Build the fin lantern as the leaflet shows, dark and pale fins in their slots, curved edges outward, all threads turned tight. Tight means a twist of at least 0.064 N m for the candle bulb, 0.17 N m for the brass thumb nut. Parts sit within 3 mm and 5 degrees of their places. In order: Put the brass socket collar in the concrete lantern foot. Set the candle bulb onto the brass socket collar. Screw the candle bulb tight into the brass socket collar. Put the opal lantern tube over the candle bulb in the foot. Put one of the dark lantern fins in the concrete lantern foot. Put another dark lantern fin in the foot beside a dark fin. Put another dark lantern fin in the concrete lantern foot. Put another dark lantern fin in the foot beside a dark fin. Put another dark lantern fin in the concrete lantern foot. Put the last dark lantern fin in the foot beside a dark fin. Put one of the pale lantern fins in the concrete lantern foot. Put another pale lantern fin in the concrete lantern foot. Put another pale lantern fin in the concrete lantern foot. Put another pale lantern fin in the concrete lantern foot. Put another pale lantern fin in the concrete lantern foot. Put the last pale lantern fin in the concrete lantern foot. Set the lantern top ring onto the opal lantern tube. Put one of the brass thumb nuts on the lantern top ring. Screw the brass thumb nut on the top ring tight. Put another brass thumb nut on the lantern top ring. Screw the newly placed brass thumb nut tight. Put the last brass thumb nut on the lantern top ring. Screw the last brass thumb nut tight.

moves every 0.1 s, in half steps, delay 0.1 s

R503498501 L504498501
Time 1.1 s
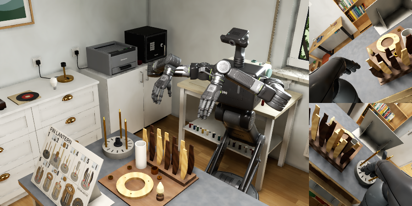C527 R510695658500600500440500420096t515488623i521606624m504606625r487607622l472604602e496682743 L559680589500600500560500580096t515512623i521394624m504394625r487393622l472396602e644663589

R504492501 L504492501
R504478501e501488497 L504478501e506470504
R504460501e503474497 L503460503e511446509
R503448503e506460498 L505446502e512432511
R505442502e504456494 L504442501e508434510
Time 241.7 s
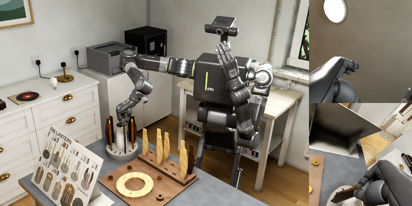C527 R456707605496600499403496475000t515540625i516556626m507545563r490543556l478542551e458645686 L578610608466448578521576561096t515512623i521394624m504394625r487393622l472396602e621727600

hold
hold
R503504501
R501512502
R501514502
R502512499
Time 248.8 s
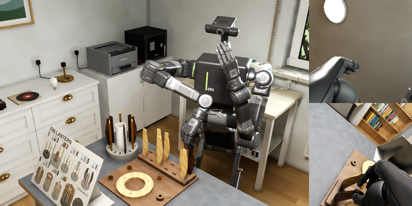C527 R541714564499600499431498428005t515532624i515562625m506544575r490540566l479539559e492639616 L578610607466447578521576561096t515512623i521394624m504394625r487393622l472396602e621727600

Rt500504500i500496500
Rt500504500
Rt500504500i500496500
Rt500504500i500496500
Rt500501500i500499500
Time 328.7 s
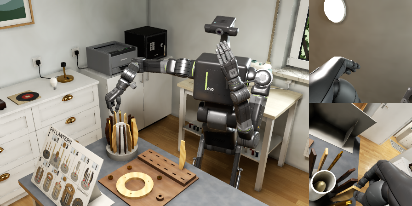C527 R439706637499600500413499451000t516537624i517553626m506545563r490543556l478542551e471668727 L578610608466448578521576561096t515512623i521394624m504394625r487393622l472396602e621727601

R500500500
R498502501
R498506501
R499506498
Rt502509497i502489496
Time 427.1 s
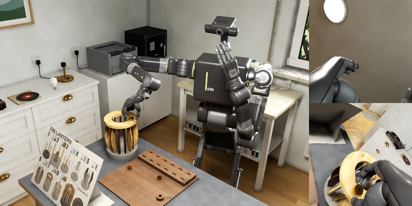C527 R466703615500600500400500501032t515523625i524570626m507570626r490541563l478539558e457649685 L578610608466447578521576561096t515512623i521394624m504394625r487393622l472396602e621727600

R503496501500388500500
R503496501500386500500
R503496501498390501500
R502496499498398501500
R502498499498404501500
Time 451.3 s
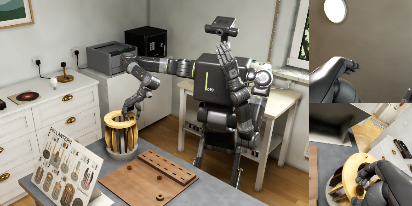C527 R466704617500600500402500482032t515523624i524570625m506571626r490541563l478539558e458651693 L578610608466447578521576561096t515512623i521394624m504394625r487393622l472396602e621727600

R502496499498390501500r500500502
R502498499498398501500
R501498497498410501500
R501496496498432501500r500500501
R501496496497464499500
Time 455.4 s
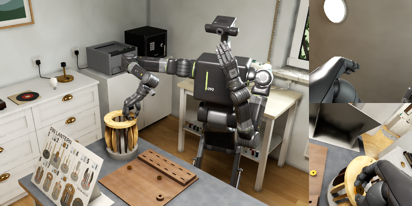C527 R467704617500600499404499472013t509532623i524558624m505564625r490543556l478542551e458653696 L578610608466447578521576561096t515512623i521394624m504394625r487393622l472396602e621727601

hold
hold
R499498504500514500500t516526490i497494498e501488489
R499498503500528500500
R499498503502540499500t518526490
R499498504502544499500
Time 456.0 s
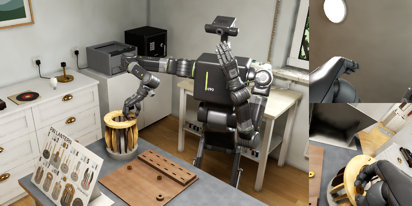C527 R467704617499600499402499480014t509532623i524558624m506564625r490543556l478542551e458651693 L578610608466448578521576561096t515512623i521394624m504394625r487393622l472396602e621727600

R500498506502542499500t503521492i499493498m499481492
R506496506502534499500t492510496i499492497m500489496
R512496504502520499500t491507498i499491498
Rt491505499i499493498m500493498
Rt492501500i500494499m499494498
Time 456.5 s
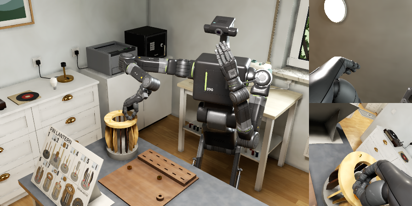C527 R465704616499600499401499511000t525548619i523557624m507558624r490543556l478542551e457649684 L577610608466448578522576561096t515512623i521394624m504394625r487393622l472396602e621727600

Rt491498501i500495499m499495499
Rt491495502i500496499m499496499
Rt491495502i500497499
Rt491494502i500498499m500498499r500500501l501499501
Rt492493503i500499500
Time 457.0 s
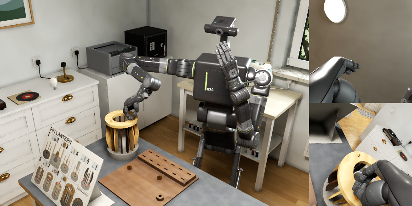C527 R466703616499600499401499512000t524546620i523557625m506558625r490543556l478542551e457649684 L578610608466448578521576561096t515512623i521394624m504394625r487393622l472396602e621727600

Rt492490503i500501500m500501500r500499502
Rt491484504i500507501m500506501l500499503
Rt492479503i501512500m500511500r500499505l501498506
Rt492479503i500513500m500511500r500499504l500499505
Rt491478503l500499503
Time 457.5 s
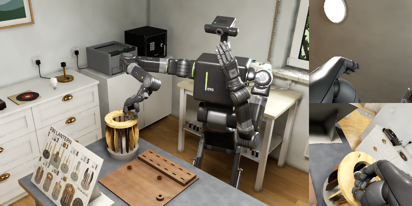C527 R466703616499600499401499512014t522536623i524565625m506566625r490541560l479540555e457649684 L578610608466447578521576561096t515512623i521394624m504394625r487393622l472396602e621727600

Rt491484501r500500502l500500502
Rt498496500r500500502
Rt501502499l500500502
Rr500500502
Rt501503500r500500502
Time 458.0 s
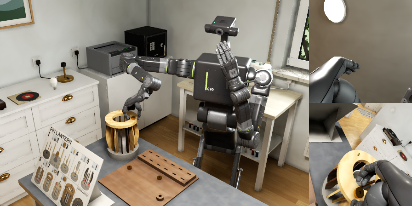C527 R466704617499600500401499511036t514520624i524572625m506571625r490541564l478539559e457649684 L578610608466448578521576561096t515512623i521394624m504394625r487393622l472396602e621727600

Rl501500501
hold
Rr500499501
hold
R502498499e503480501
Re504468501
Re506466498
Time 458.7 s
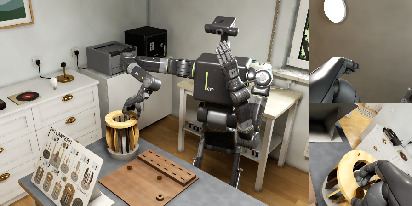C527 R466704617500600500401500511034t515522624i524572625m506571625r490540566l479539560e457647684 L578610608466448578521576561096t515512623i521394624m504394625r487393622l472396602e621727600

Re506466498
Re508462497
Re509460497
Re509460497
Re509464497
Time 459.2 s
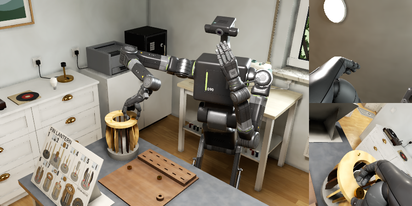C527 R466704617500600500401500511034t515522624i524572625m506571625r490540566l479539560e459638683 L578610608466448578521576561096t515512623i521394624m504394625r487393622l472396602e621727600

hold
hold
hold
R501470497e498506507
R500444487500498500500e498508507
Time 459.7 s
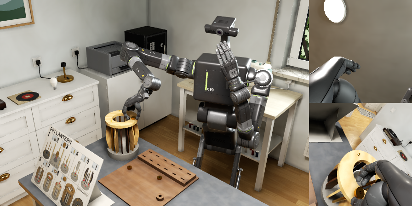C527 R466704617500600500401500511034t515522624i524572625m506571625r490540566l479539560e460633683 L578610608466448578521576561096t515512623i521394624m504394625r487393622l472396602e621727600

R497448454500494500500
R496472421500488500500m500501500
R494488396500486500500
R495500394500484500500t500499500i500501500e511494420
R496528408500482500500e506514430
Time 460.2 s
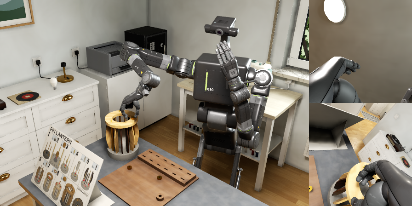C527 R465695601500600500400500503035t515522624i524572625m506572625r490540566l479539560e462630669 L578610608466448578521576561096t515512623i521394624m504394625r487393622l472396602e621727600

R497560429498482501500e499536443
R496584453498482501500e496548457
R498598469498484501500e491558474
R499604479498484501500e492560477
R500604483498484501500m500501500e496556476
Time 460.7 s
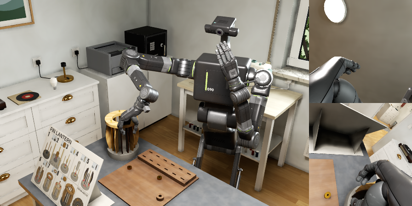C527 R464713586500600501401500488036t515521624i524572625m506572625r490540566l479539560e462642658 L578610608466448578521576561096t515512623i521394624m504394625r487393622l472396602e621727600

R502604482498484501500
R500604483498484501500e499564479
R501602485498484501500
R500592487498488501500
R502574493498492501500
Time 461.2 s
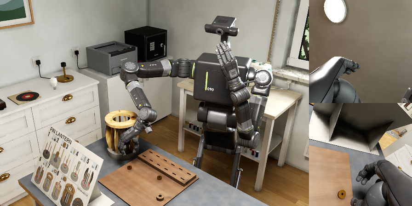C527 R463737582500600501403500476037t515521624i524572625m506573625r490540566l479539560e462654653 L578610608466447578521576561096t515512623i521394624m504394625r487393622l472396602e621727601

R502554499
R503528501
hold
hold
hold
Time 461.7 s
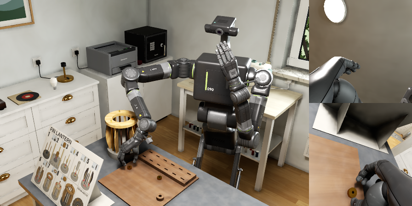C527 R463750580500600500404500472037t515521624i524572625m506573625r490540566l479539560e463660650 L578610608466448578521576561096t515512623i521394624m504394625r487393622l472396602e621727601

hold
hold
R501496502
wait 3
R503514503
R505530502e504512492
R505536502e506516487
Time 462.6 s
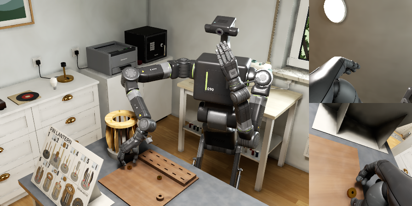C527 R463750581500600500404500472037t515521624i524572625m506573625r490540566l479539560e463661650 L578610608466448578521576561096t515512623i521394624m504394625r487393622l472396602e621727601

R504530501e506514487
R503518501
hold
hold
Rt500503500i500498500m500497500
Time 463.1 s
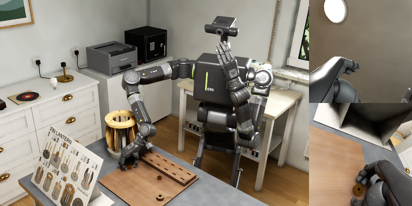C527 R463757581500600500404500472037t515521624i524572625m506573625r490540566l479539560e464664648 L578610608466448578521576561096t515512623i521394624m504394625r487393622l472396602e621727600

Rt500505500i500496500m500495500
Rt500505500i500496500m500495500
Rt500505500i500496500m500495500
Rt500504500i500496500m500495500
Rt500504500i500496500m500495500
Rt500504500i500496500m500495500
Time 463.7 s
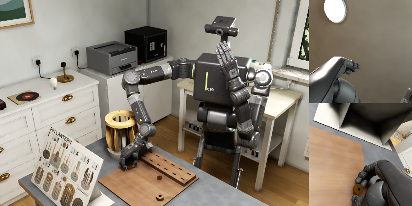C527 R463757581500600500404500472024t515528624i524567625m506566625r490540566l479539560e464663648 L578610608466448578521576561096t515512623i521394624m504394625r487393622l472396602e621727600

Rt500504500i500496500m500495500
Rt500499500i500496500m500499500
Rt500504499i500499500m500498499
Rt501510497i499498499m500496498r500501498l500500498
Rt502516495i499496498m500493497r500500497
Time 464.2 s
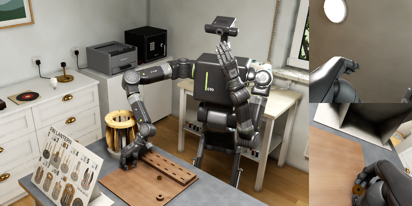C527 R463757581500600500404500472019t515529625i524563626m506563626r490540566l479539560e464663648 L578610608466448578521576561096t515512623i521394624m504394625r487393622l472396602e621727600

R503496501t501516495i499494498l501500497
R503482501t501514496i499493498m500492497r500500497
R502466499r500500497l501500497
R502458499r500500497
R503464501r500500497l500500498
